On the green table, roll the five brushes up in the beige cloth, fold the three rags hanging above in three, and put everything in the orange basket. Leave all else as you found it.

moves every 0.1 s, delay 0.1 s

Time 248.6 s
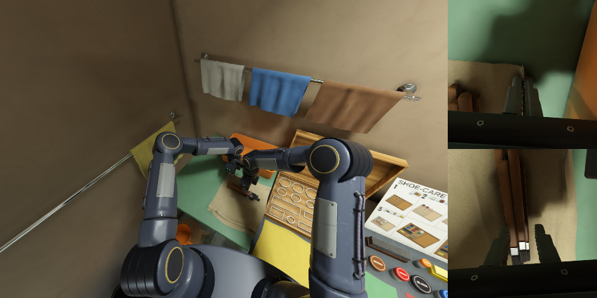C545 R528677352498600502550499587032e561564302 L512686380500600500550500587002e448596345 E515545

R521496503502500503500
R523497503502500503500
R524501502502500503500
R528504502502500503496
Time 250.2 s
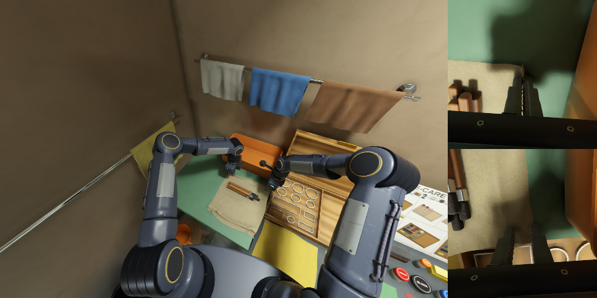C545 R557684356486599508550500587021e584570300 L511686380500600500550500587002e448596345 E515545

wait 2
R500501499 L500501499
R501503500 L500500499
R501503500 L500499499
R501503500 L500498499
R500502500
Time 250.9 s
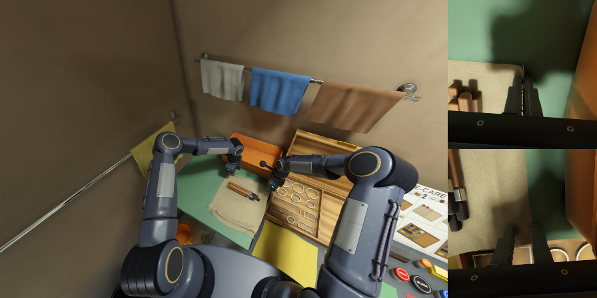C545 R557685356486599508550500587021e584571300 L511686379500600500550500587001e448596345 E515545

R500503500 L500497499
R500504499 L500497499
R499505499 L500497499
hold
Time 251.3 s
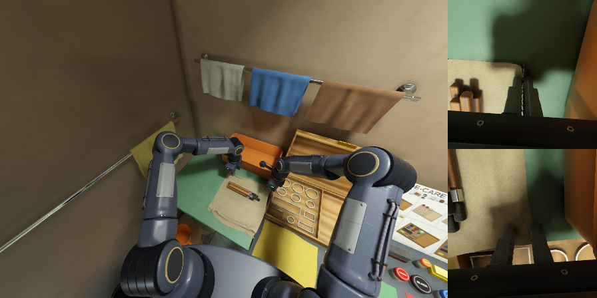C545 R557686357487599509550499587021e584571301 L512686379500600500550500587001e448596345 E515545

R499504498499500501496
L500500501
R499504497498500501493 L501500502
R499504497498500501504 L501499501
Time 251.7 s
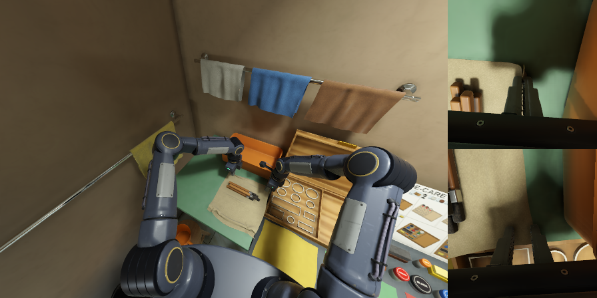C545 R557686357487599510550498587021e584571301 L512685380500600500550500587001e448596345 E515545

R499504497498500501495 L501499501
L501499502
R499504497498500500495 L502499502
R499504497498500500497 L502499502
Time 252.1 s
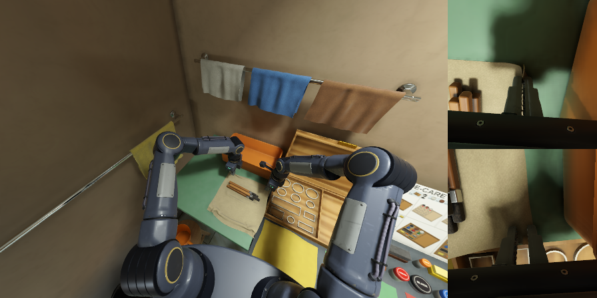C545 R557686357486599510550498587009e584571301 L512685381500600500550500587001e449596345 E515545

R499504497
R499504497498500501497
hold
hold
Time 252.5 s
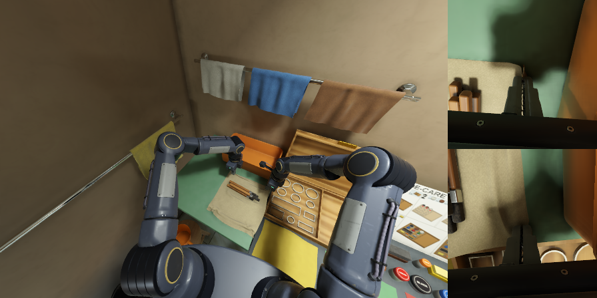C545 R557686357487599510550498587001e584571301 L513685381500600500550500587001e449597345 E515545

R499504497498500501504 Le504498500
Le510488497
Le517479494
L500499500e521476492
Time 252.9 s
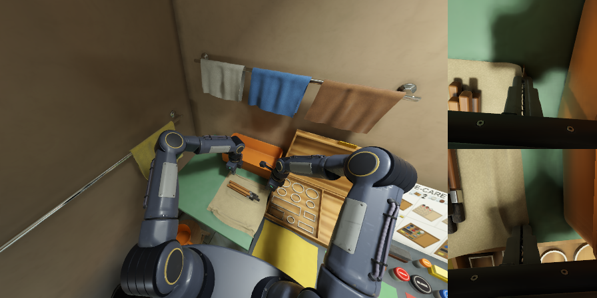C545 R557686357486599510550498587001e584571301 L513685381500600500550500587001e451594345 E515545

Le522478492
Le523480491
Le523482491
Le523485491
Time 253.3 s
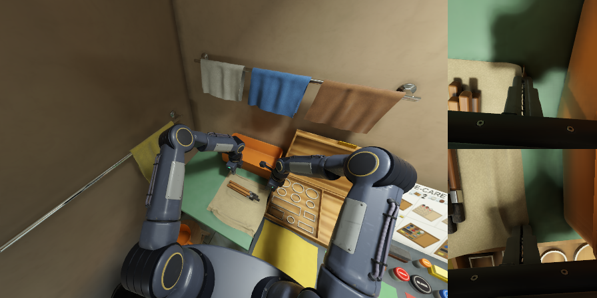C545 R557686357487599510550498587001e584571301 L513685381500600500550500587001e460584341 E515545

Le523487490
Le524489490
Le525491490
Le524491489
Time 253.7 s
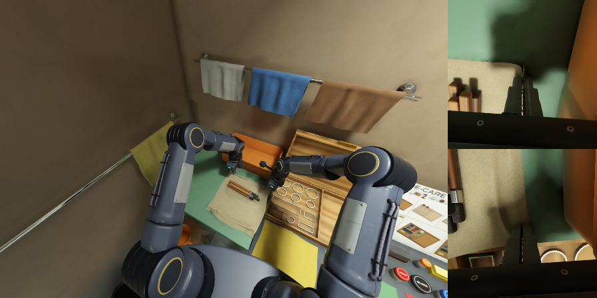C545 R557686357486599510550498587001e584571301 L513685381500600500550500587001e469578337 E515545

Le521495491
Re489500505
Re478496507
Re475495507
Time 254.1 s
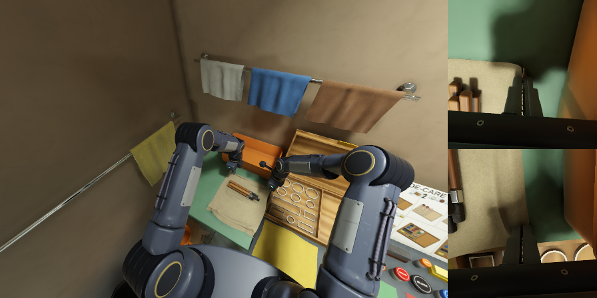C545 R557686357487599510550498587001e582570301 L513685382500600500550500587001e477575333 E515545

Re476497507
Re476499507
Re475500507
Re475501507
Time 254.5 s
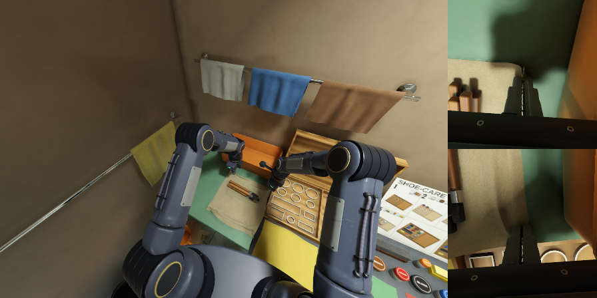C545 R557686357486599510550498587001e572567302 L513685382500600500550500587001e477575333 E515545

Re475502507
R499500496501500499500 L499497499502500498500
R499494496504501497500 L499495498505500497500
R498489496507501496500 L498493496507500496500
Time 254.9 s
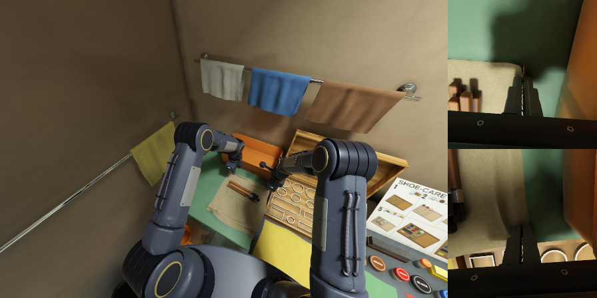C545 R557686356488599511550496586001e562565303 L512685381501600502550497587001e477575333 E515545

R498486495508502495500 L498492495508500496500
R497486495508502495500 L497491495508500496500
R497487495508501494500 L497491495508500496500
R496487494508501494500 L497491495508500495500
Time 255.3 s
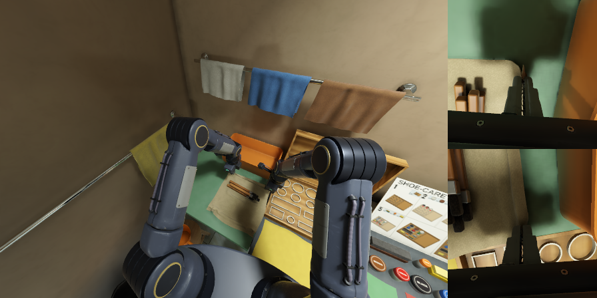C545 R556680355495597523552483584001e558559298 L512682380507599514550485586001e474568329 E515545

R496487493509502494500 L497491494508500495500
R496487492509502494500 L497490494508500495500
R495489491508502494500 L497491493508500495500
R495490491508501494500 L497492493508500496500
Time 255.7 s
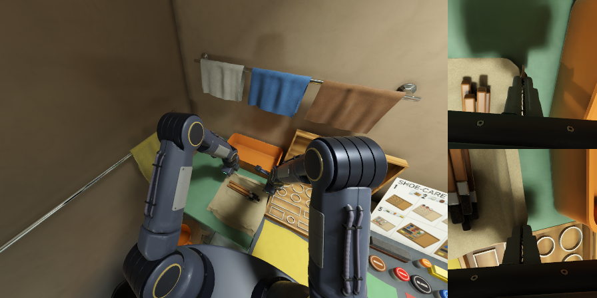C545 R555675352504594535551468580001e549554292 L510678378514596525548471583001e472562324 E515545

R495491490508501493500 L496493492508500496500
R494492489508501493500 L496494491508500495500
R493492488508502493500 L495494490509500495500
R493493488508502494500 L495495490509500495500
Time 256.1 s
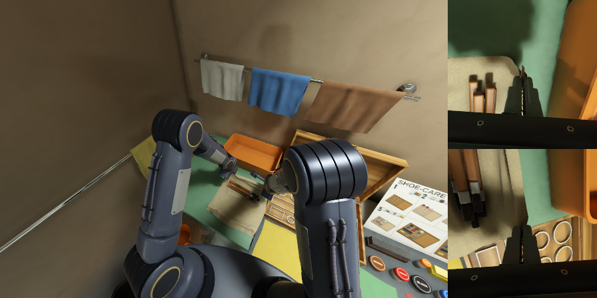C545 R552672348513588545549455574001e536551286 L509675375521591536545458579001e472557319 E515545

R494495487508501494500 L495496490508500495500
R494497488508501493500 L495498491507500496500
R494499488508501493500 L495498491507500496500
R494500489508501494500e468512490 L496499491507500496500
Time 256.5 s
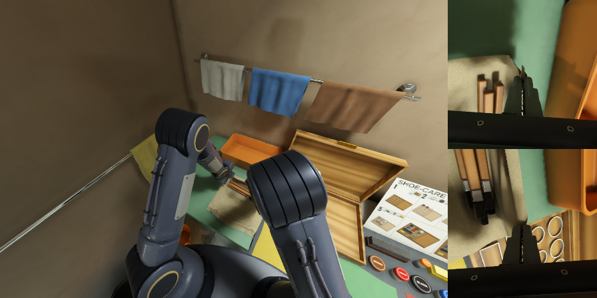C545 R550670344522581555545442567001e521553280 L507674371527585546542447573001e477554314 E515545

R494501488507501494500e468514489 L496500491507500496500
R494502488507501494500e465517488 L496501492507500496500
R494502489507501494500e464521486 L496500492507500496500
R494504488507501494500e462525484 L496502491507500496500
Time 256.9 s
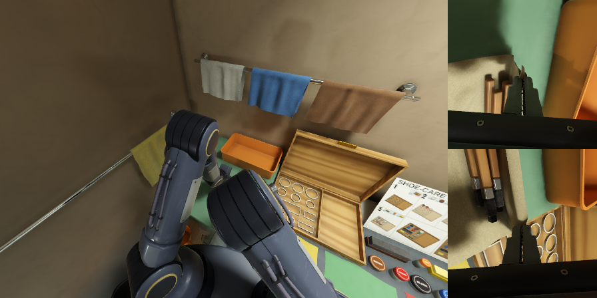C545 R547671339529572563541431560001e506559275 L505674368532578554539437567001e482554311 E515545

R494505488507500493500e461529482 L495503492508500496500
R494507488507500493500 L496504492508500496500
R494509489507501493500 L497505493507500496500e508513511
R495510490506501494500 L497504495506500497500e504512512
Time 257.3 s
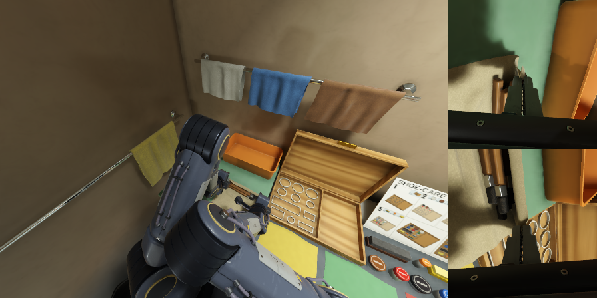C545 R544673335536562570534422552001e490570267 L503676365536569562535428560002e488558313 E515545

R496510492505500495500 L497504496504499498500
R498510494504500495500 L499503496503500498500
R499510495504500495500 L500504497503500498500
R499506497
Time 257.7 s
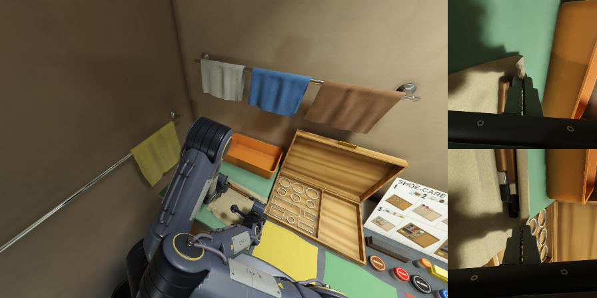C545 R543678332541553574528415546001e478585259 L502677363538564566532423556002e490562317 E515545

R500502498501500499500
hold
hold
L500499499
hold
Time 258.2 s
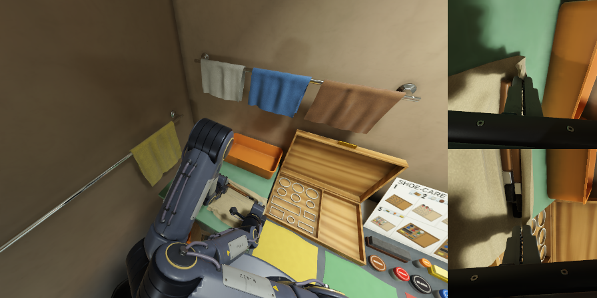C545 R543679332542551575526414544001e476591256 L502678363539563567532423555002e491564318 E515545

R501500499500500500512 L500499499500500500512
hold
hold
hold
hold
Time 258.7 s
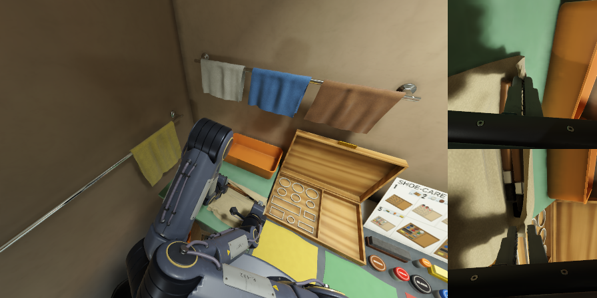C545 R543679332542552575526414544013e476591257 L502678363539563567532423555009e491563318 E515545

R500499499
R499499498 L500499498
R498498495499500500500 L498498495499500501500
R497498493498500501500 L497497494
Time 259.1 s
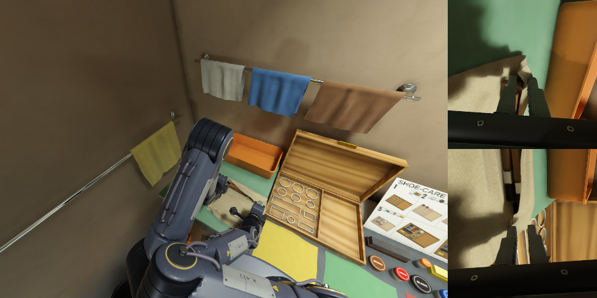C545 R543679331542552575526414545013e475591256 L502678363539564567532423555014e491563318 E515545

R498498495e505489503
Re508487512
R499499497500500500503e508487510 L499499497499500501503
R496497492499500501500e504489497 L496496492
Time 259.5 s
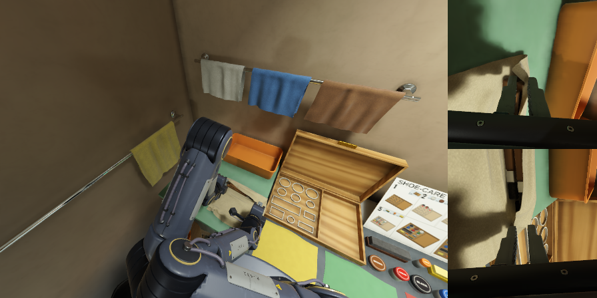C545 R542678330542553574527415546013e477587257 L501677362538565566532424556014e490562317 E515545

R494495488496500502504e507482492 L494494487496500502504
R493494487490500506500e519465500 L492494485491500505500
R494494488485500509500e530454507 L491494485487500508505
R495493489484500509500e535453508 L491493484486500508500
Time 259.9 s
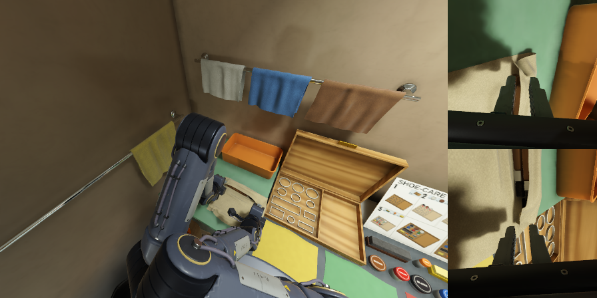C545 R539676326538563568532422554017e482577256 L498675357534572560536431563020e487557313 E515545

R494493488484500509504 L491494482486500508500
R493495488484500509500 L491496482486500508500
R493497488484500509500 L491498482486500508500
R493500488485500509500 L491500483487500508500
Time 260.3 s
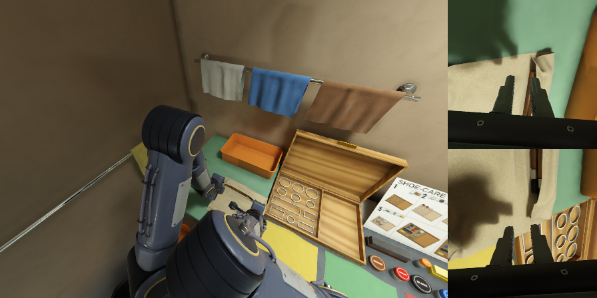C545 R536674321528582550541442571021e496560259 L494673350525587543543450575020e476548305 E515545

R493501487485500509500 L492501483487500508503
R493502487485500509500 L493501483487500508500
R493503487486500508503 L492502483488500507504
R492503487485500509500 L492502483488500507500
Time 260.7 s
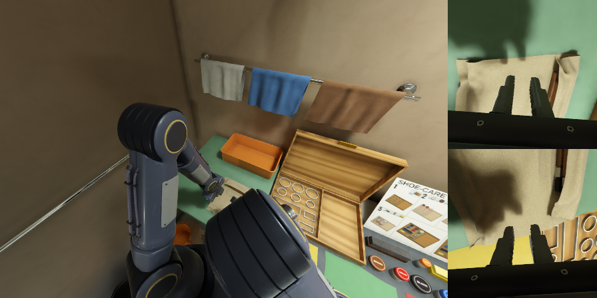C545 R533675316517594531547465581021e507552262 L491674343515595526548470583020e468545304 E515545

R491504487485500509500 L492504482488500507500
R492505487486500508500 L494505483488500507500
R493504488488500507500 L495505486490500506500
L497502492494500503500
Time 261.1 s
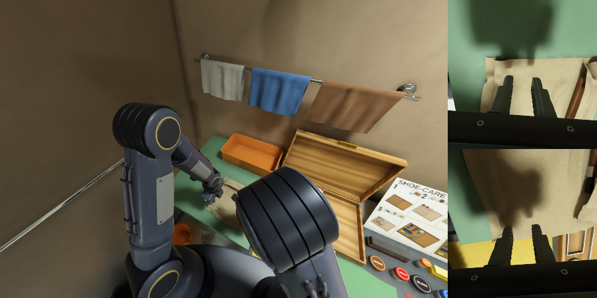C545 R530677310505599510549489586024e516549269 L488676336505599509550490586024e464546306 E515545

hold
hold
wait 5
L501500499
hold
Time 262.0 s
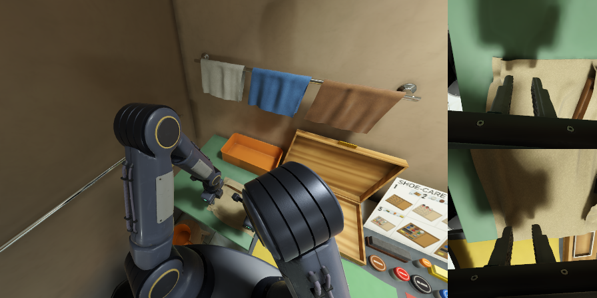C545 R529677310503600507550493586024e518549271 L487676335503600506550493586024e463547307 E515545

hold
hold
R499506494498500501500 L496505494499500501500
R497512489496500502500 L491511488497500502497
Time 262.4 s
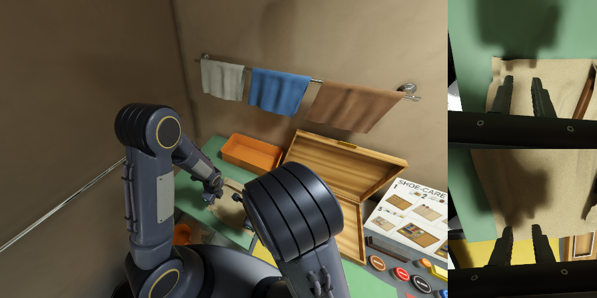C545 R529678309503600506550494587024e519549272 L487677335503600505550494586024e464547308 E515545

R497514487496500503500 L489514486496500503500
R497513487497500502500 L490513487496500503500
R498510491498500501500e500505510 L493510491
R499507496e499505508 L497507496
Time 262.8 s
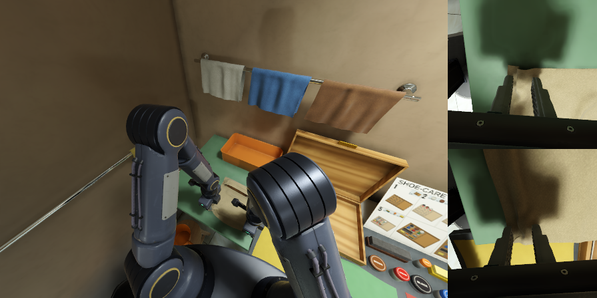C545 R528683304500600501550499587024e520551277 L483682330500600500550500587021e466549311 E515545

R499505498e500504507 L499506498
R500505498e501503507 L499506499
R500504499e501503506 L499505499
R500504499500500500497e501503505 L500504499
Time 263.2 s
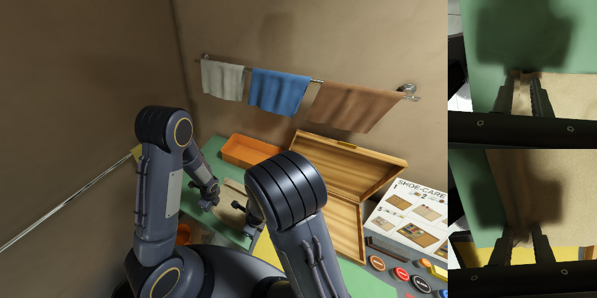C545 R527686304500600500550500587024e520553280 L482686330500600500550500587021e468551314 E515545

R500503499500500500496e501503504 L501503499
R501503499500500500508e501502504 L501502499
Re501503504 L500502499
R501503500500500500503
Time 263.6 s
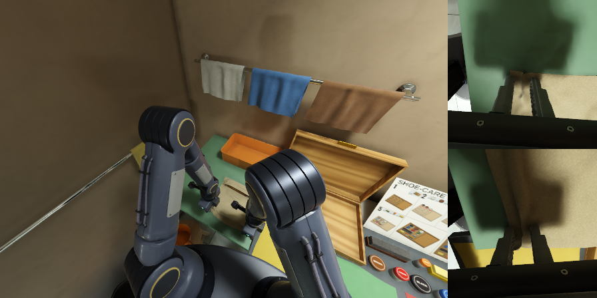C545 R527686304500600500550500587021e521553281 L482686330500600500550500587020e469552315 E515545

R500503500500500500493 L500502499500500500493
hold
R500503499501500500493
L500502499499500500504
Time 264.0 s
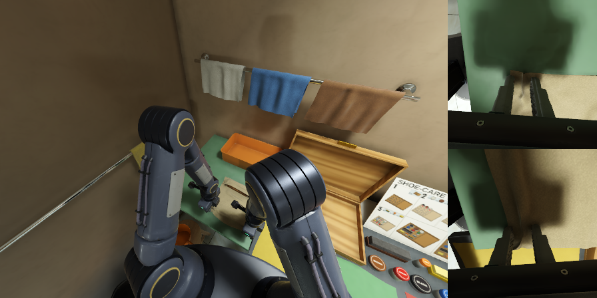C545 R527686304500600500550500587024e521553281 L482686330499600500550500587021e469552315 E515545

hold
R501503500500500500493 L500502500500500500497
hold
R500503500500500500496
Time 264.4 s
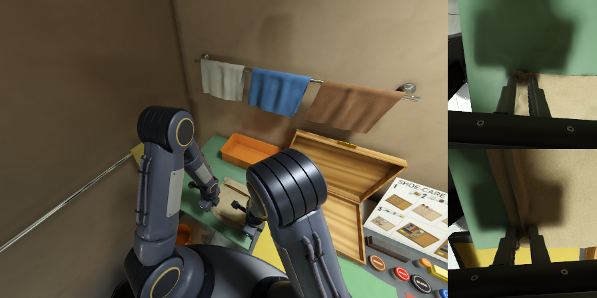C545 R527686304499600500550500587017e521553281 L482686330500600500550500587014e468552315 E515545

L500502499500500500507
R501503500501500500506
hold
R500503499
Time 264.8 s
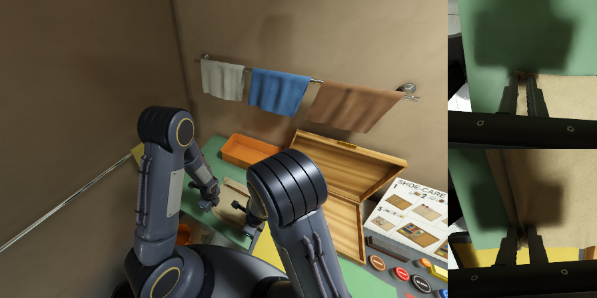C545 R527686304499600501549500587013e521553281 L482686330500600500550500587011e468552315 E515545

hold
hold
hold
R500503499500500500495 L501502499500500500496
hold
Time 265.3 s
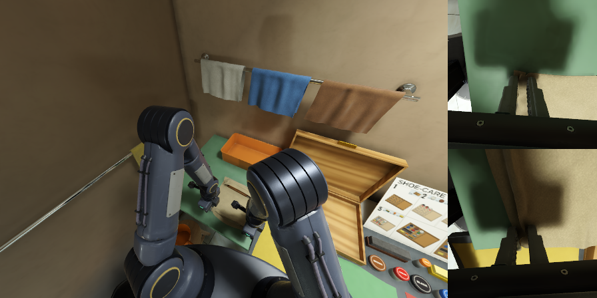C545 R527686304500600501549500587013e521553281 L482686330500600500550500587011e468552315 E515545

R500503499500501500495 L501502499500500500496
R500503500500501500497 L500502500
R500503500 L500502500500500500497
R500503500500500500497
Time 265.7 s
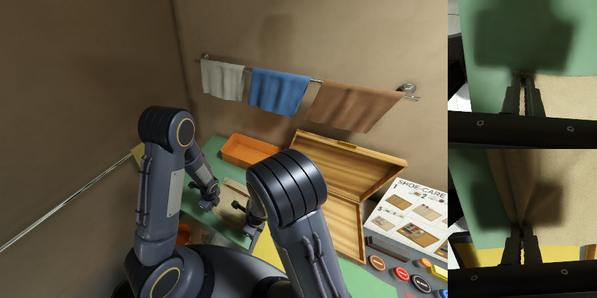C545 R527686304500600500550500587003e521553281 L482686330500600500550500587005e469552315 E515545

hold
L500502499500500500504
L500502499500500500504
R500503499500500500504
hold
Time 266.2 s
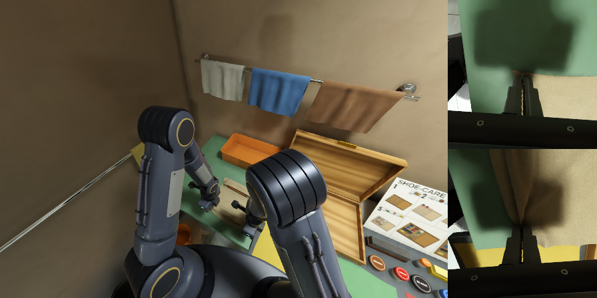C545 R527686304500600500550500587002e521553281 L482686330500600500550500587002e469552315 E515545

hold
hold
hold
hold
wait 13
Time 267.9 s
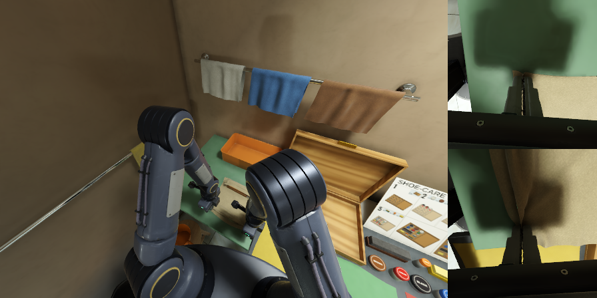C545 R527686304500600500550500587002e521553281 L482686330500600500550500587002e469552315 E515545

hold
hold
hold
hold
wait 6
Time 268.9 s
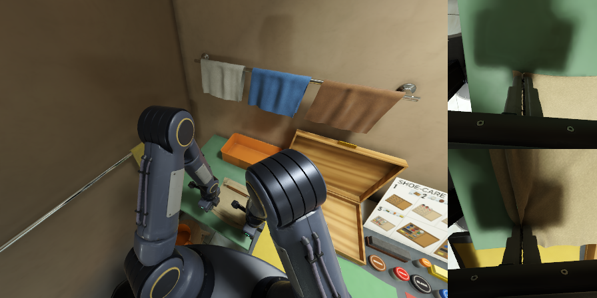C545 R527686304500600500550500587002e521553281 L482686330500600500550500587002e469552315 E515545

hold
hold
hold
hold
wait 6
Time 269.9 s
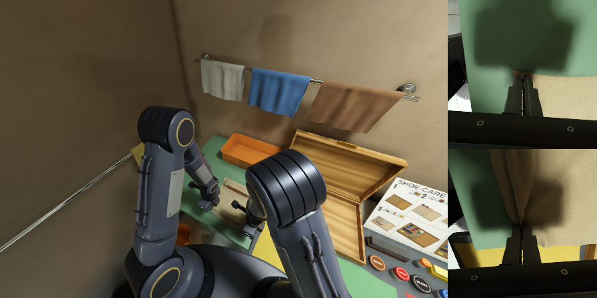C545 R527686304500600500550500587002e521553281 L482686330500600500550500587002e469552315 E515545

hold
hold
hold
hold
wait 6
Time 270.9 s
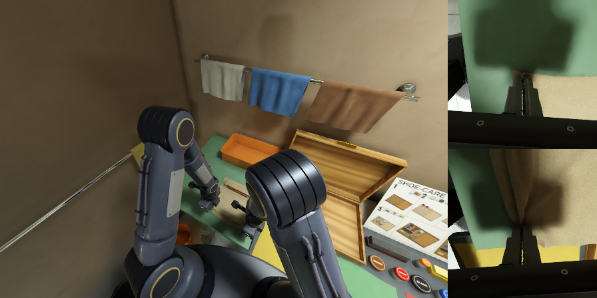C545 R527686304500600500550500587002e521553281 L482686330500600500550500587002e469552315 E515545

hold
hold
R501495500499500501500 L501494500499500501500
R502487501498500502500 L501485502497500501500
R502480503497500502500 L502479503497500501500
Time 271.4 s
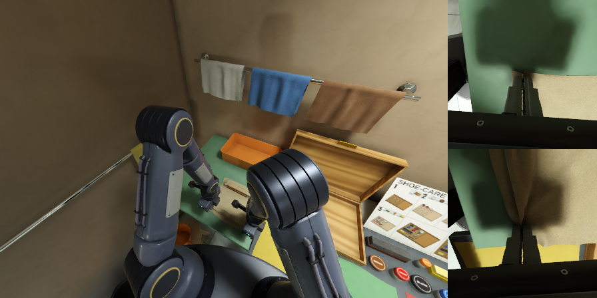C545 R528685304499600499550502586002e521553280 L483685330499600499550502587002e468552314 E515545

R502479503497499501500e499491485 L503477503497500502500
R504478504497500501500e500492486 L504477504497500502500
R505477506497500502500e504492488 L505476506497500502500
R505477507497500502500 L506476508497500502500
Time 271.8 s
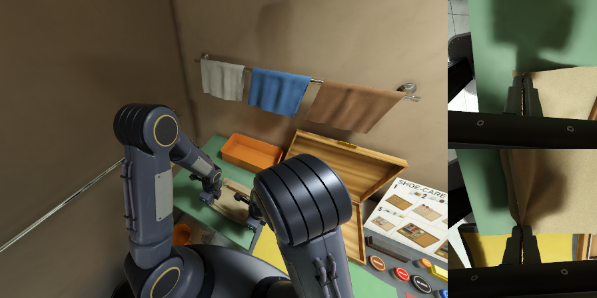C545 R529676306496600495550507586002e522549274 L484675332497600494550507586002e462548309 E515545

R506478509497500502500 L507476510497500502500
R507479510496500502500 L507477511496500502500
R508479512496500502500 L508478512496500502500e503499498
R509480513497500502500 L509480514496500502500
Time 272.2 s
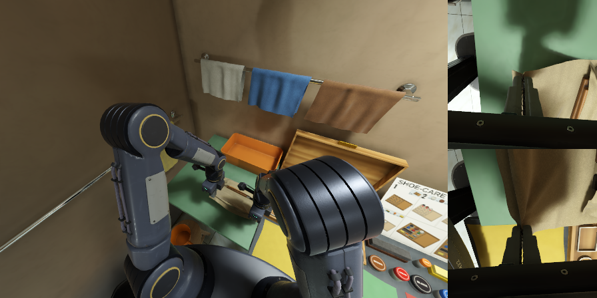C545 R531667311493599489549513586002e526546271 L487665337494599489550513586002e459546306 E515545

R511481515497500502500 L510480516497500502500
R511482516497500502500 L511481518497500502500
R512483518496500502500 L513482519497500503500
R513487519496500502500e505506515 L513487519497500503500
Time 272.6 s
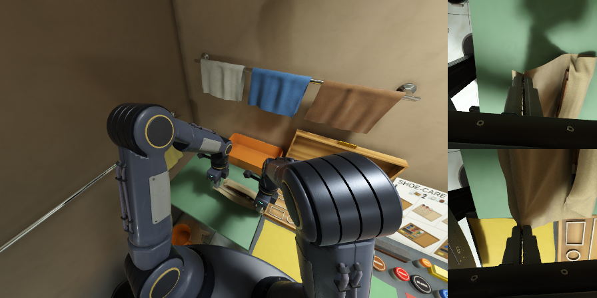C545 R535658318490598485549518585002e530545272 L491657344491598484549519585002e461546307 E515545

R514491521497500502500 L514491521497500502500
R512496520497500502500 L513496521497500502500
R513498521497500502500 L513498522497500502500
R513499521497500502500 L514499522497500502500
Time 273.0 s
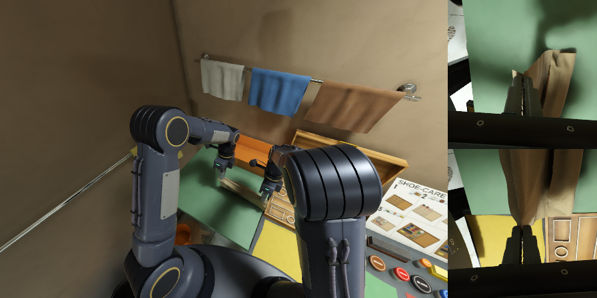C545 R541655327487597479548524584002e533547279 L497654353487597479548525584002e466550312 E515545

R513499521497500502500 L515500522497500502500
R513500520497500502500 L514500521497500502500
R513500519497500502500e506515522 L512500520497500501500
R511501517497500502500 L511501519497500501500
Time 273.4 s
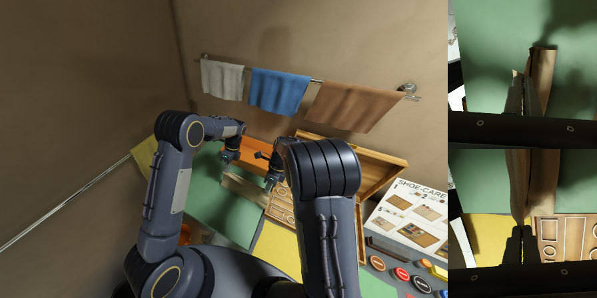C545 R547655336485596475548529583002e537552288 L502654363485595474548530583002e473558320 E515545

R510503516498500501500 L510503517498500501500
R509505514498500501500 L509506514498500501500
R508507513498500501500 L509508513498500501500
R508509512498500501500 L509510513498500502500
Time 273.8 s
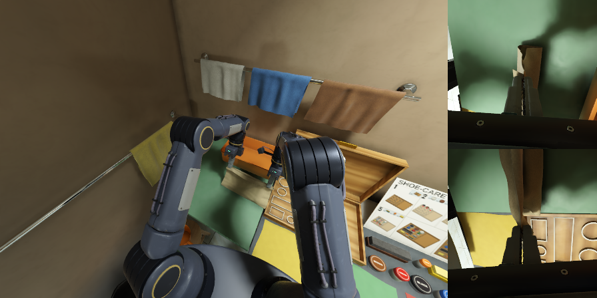C545 R551657343483594471547534582002e540558296 L507656370483594470547534581002e478566326 E515545

R508511512498500501500 L508511513
R508513513499500501500 L508513513498500501500
R508515513499500501500 L508515513498500501500
R508516511498500501500 L508517512498500501500
